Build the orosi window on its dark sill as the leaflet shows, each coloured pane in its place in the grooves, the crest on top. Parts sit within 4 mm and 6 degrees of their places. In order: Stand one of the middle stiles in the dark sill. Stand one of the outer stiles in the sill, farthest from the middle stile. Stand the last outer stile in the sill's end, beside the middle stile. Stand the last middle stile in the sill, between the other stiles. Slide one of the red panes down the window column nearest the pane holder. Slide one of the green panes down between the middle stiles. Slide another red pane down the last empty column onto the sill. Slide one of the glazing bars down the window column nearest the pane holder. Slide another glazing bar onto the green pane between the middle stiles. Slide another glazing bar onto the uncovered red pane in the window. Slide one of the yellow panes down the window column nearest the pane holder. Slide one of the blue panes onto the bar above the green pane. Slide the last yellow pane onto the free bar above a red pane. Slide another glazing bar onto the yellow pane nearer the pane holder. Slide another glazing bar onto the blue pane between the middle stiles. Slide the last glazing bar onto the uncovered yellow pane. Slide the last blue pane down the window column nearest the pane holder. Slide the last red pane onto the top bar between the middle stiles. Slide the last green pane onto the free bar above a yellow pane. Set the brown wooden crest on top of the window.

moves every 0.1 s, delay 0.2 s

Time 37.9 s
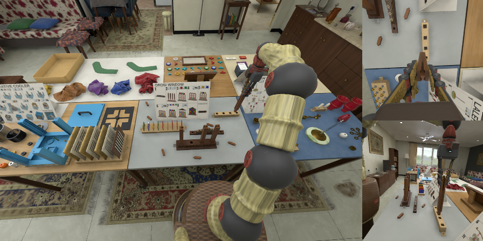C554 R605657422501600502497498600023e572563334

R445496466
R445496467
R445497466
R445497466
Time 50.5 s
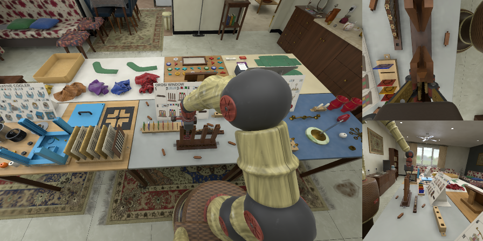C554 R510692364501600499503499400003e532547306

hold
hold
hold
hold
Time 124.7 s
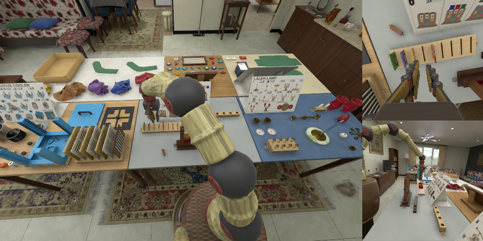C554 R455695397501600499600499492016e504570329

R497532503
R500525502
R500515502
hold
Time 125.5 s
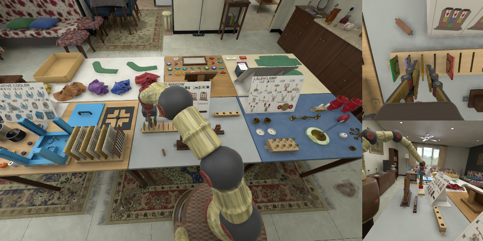C554 R450711399500600500600500503016e497583336

hold
R499501502
hold
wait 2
R500501501500500500484
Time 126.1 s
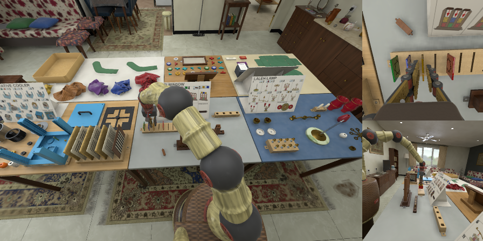C554 R450711399500600501600500503016e497583336

hold
hold
hold
hold
hold
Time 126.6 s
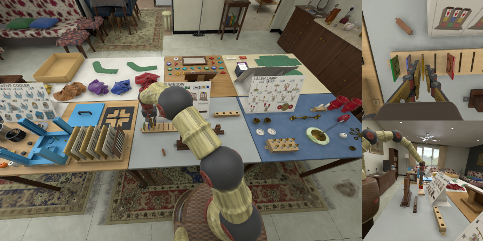C554 R450711399500600501600500503007e497583336

hold
hold
R500500502
R501493502
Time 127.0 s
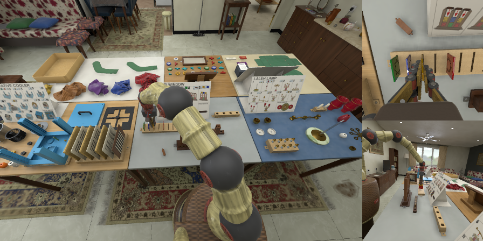C554 R450711399500600501600500503003e497583336

R501484502
R504474501500502500500
R509467498499505500500
R523462495499511500500
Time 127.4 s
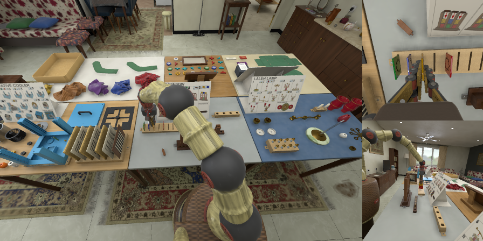C554 R450707399500600501600500503003e498581335

R537460491499517500500
R547462488499521500500
R551464486499523499500
R552467487499524499500
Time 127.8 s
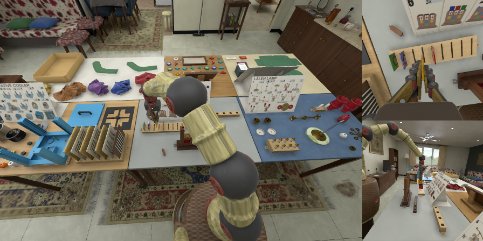C554 R460691395499600501599501486003e505569329

R553468487499525499500
R554469486499525499500
R554469486498525499500
R554469486498525499500
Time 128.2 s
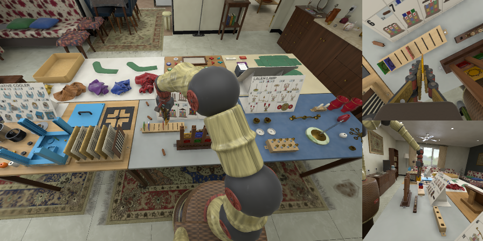C554 R481677389499600501589502454003e518555319

R554469486499525499500
R554469486499525499500
R554469485499525499500
R555469486499526499500
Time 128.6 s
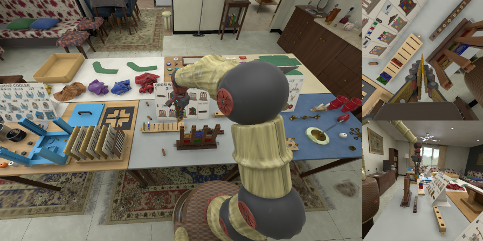C554 R502664382499600501568502427003e530545307

R555470485499526499500
R555473483499525499500
R555476481499525498500
R553484481499524498500
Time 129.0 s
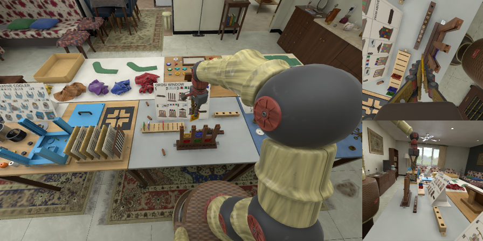C554 R523651375499600501538502408003e540538294

R548493482499522499500
R534504487499515499500
R519511493499508499500
R508510499499503499500
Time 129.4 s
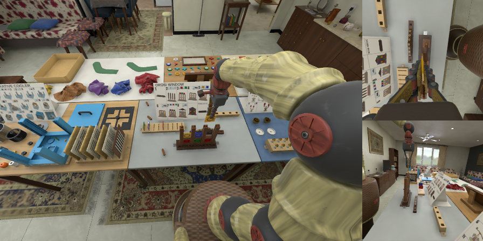C554 R543646367499600501507501400003e546534283

hold
hold
hold
hold
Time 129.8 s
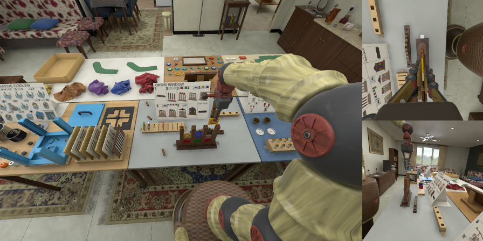C554 R546649365500600500503500400003e547534282

hold
R501500503
hold
hold
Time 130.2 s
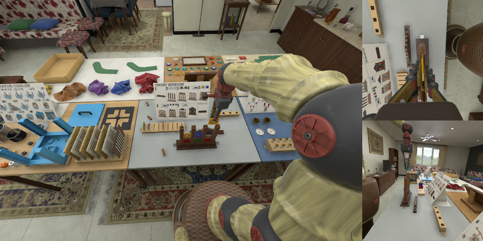C554 R546649365500600501503501400003e547534282

hold
R501505501
R501511502
R501517502
R501520503
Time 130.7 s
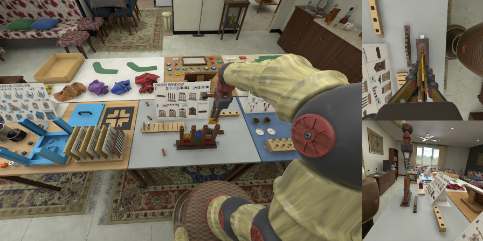C554 R546649365500600501503501400003e547534282

R501529502
R501538502
R501545501
R501548502
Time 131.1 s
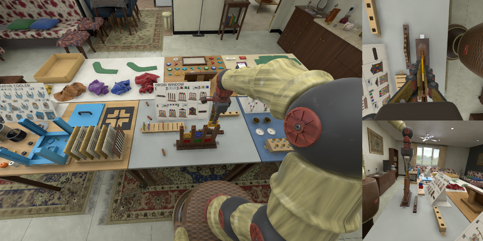C554 R546657366500600500503500400003e547536286

R501548501
R501544501
R501533501
R501522502
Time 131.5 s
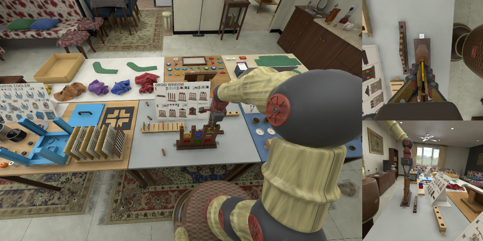C554 R546676366500600500503500400003e547541297

R501511502
hold
hold
hold
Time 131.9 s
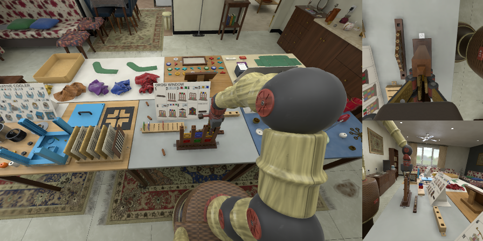C554 R546686365500600500503500400003e547544302

R501501502500500500522
hold
hold
hold
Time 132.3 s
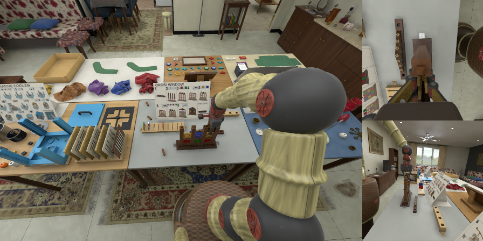C554 R546686366500600501503501400003e547544302

hold
hold
hold
hold
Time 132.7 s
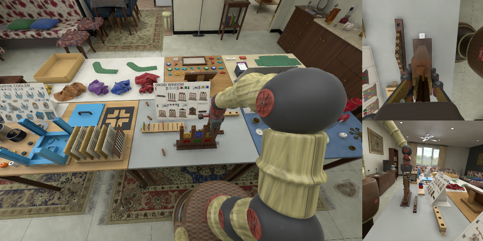C554 R546686365500600501503501400022e547544302

R500500502
R500493502
R501484502
R501471502
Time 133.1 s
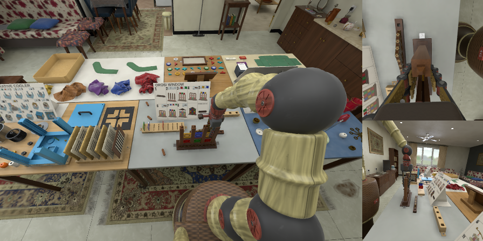C554 R546686365500600501503501400028e547544302

R501461502
R501454502
R501455502
R498460500499498500500
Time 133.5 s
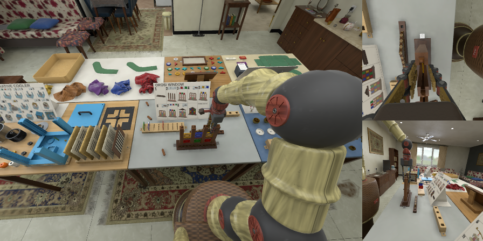C554 R546673365500600501503501400028e547540295

R493466497499495500500
R480477488499485500500
R467489478499476500500
R456503470499468500500
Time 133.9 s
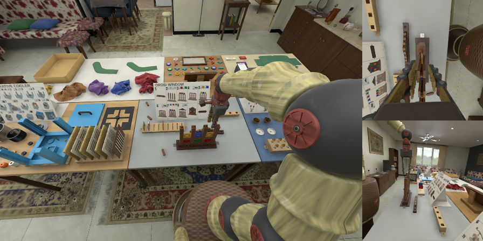C554 R544657364500600501508501400028e546536285

R452515468499464500500
R450526472499462500500
R450532479499462501500
R450537488499463502500
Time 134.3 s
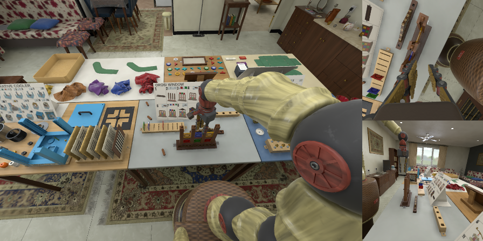C554 R526659352502600501551500414028e544534277

R451541494499464502500
R451543499499465501500
R451544502499465501500
R451545504499465502500
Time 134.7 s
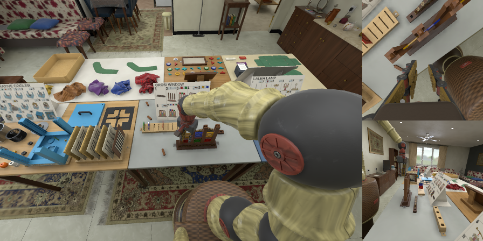C554 R505674347501600501586499450028e538537283

R452545505500466502500
R453546505500467502500
R455546505500468502500
R461546505500472502500
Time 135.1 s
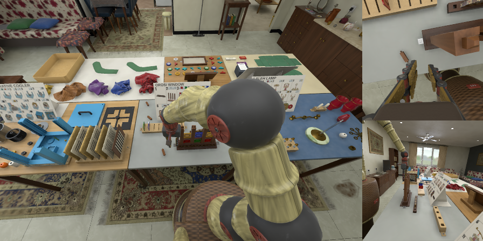C554 R486691349502600500600498495028e524545298

R468544504500478502500
R480535503501486502500
R490525502501492502500
R497513502
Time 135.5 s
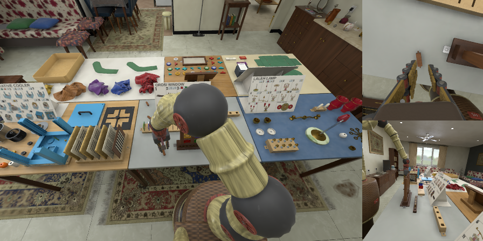C554 R472709350501600499595499530028e510557309

R500506502500499501500
hold
hold
R500501502
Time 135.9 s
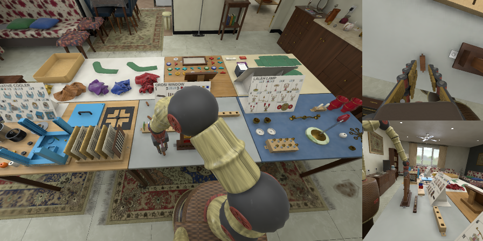C554 R470713350500600500594500535028e507561312

hold
hold
R500502501
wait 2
R500501501
hold
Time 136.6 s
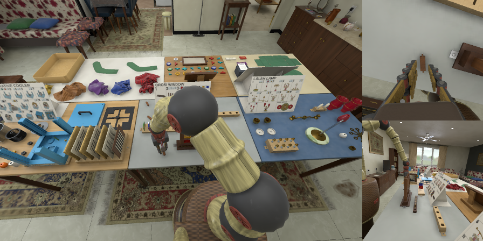C554 R470713350500600500594500535028e507561312

hold
R501510502
R501520502
R501526501
R499523502
R500515501
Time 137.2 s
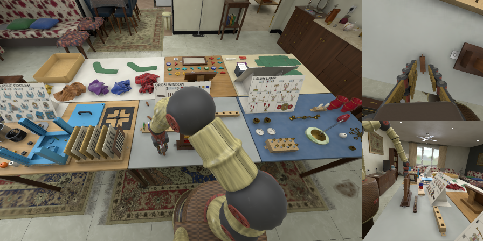C554 R470717350500600500594500535028e505563314

hold
hold
hold
hold
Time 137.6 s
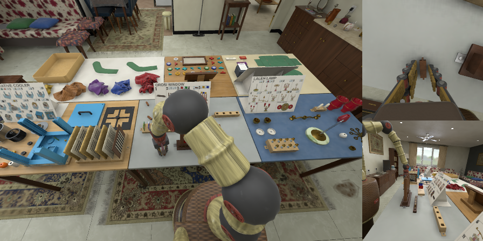C554 R470723350500600500594500535028e503567316

hold
hold
R501502502
hold
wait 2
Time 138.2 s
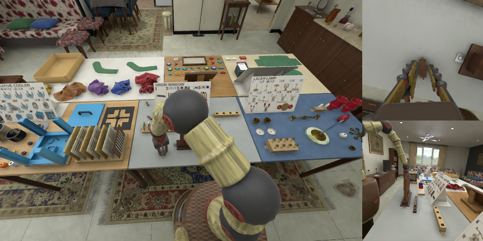C554 R470723350500600500594500535028e503567316

R500501501500500500472
hold
hold
hold
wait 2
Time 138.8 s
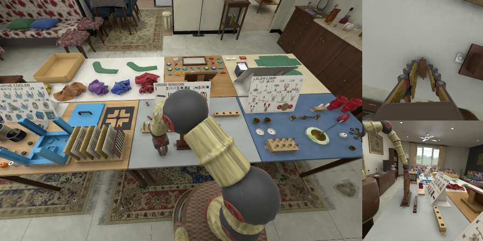C554 R470723350500600500594500535022e503567316

hold
hold
R501500501
R501494501
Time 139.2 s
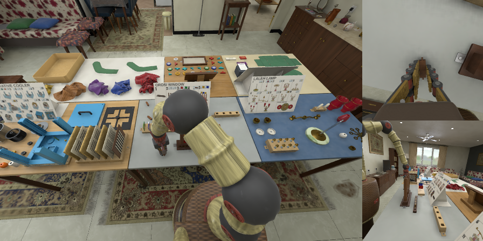C554 R470723350500600500594500535015e503567316

R502484502500499500500
R505469503500495500500
R509456505500489500500
R514447506499483499500
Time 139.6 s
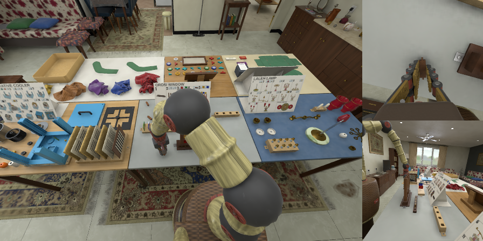C554 R470720350500600500594500535015e505565314

R518444507499479499500
R521443508499476499500
R522443510499475499500
R522444510499474499500
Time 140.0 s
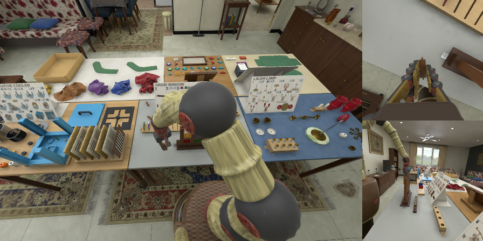C554 R475700351499600501584500554015e515553306

R523444510499473499500
R525445510500472499500
R528447512500471499500
R534454515500470499500
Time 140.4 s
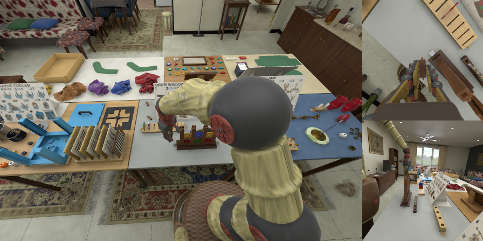C554 R484676354499600500560500580015e526542295

R540463519499469499500
R544479520499471499500
R542495519499476498500
R530509514500484498500
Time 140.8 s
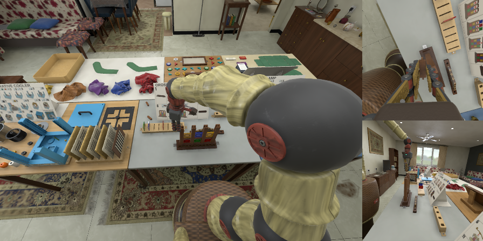C554 R497657359499600501523499597015e535537287

R516513509500491499500
R506511504
hold
hold
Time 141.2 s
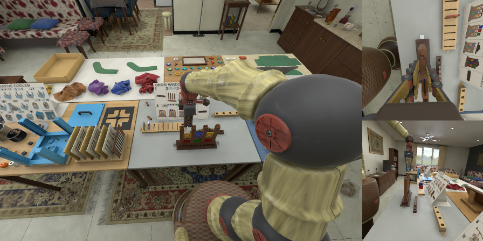C554 R510658364500600500498500600015e538537289

hold
hold
R501505502
R501511502
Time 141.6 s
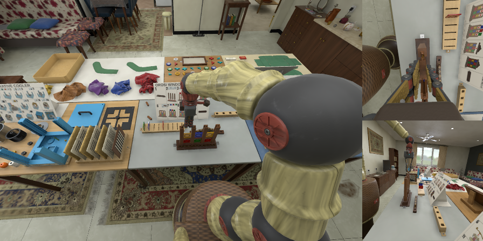C554 R510659364500600500497500600015e538537289

R501515502
R500517502
R500523502501500500500
R500531501
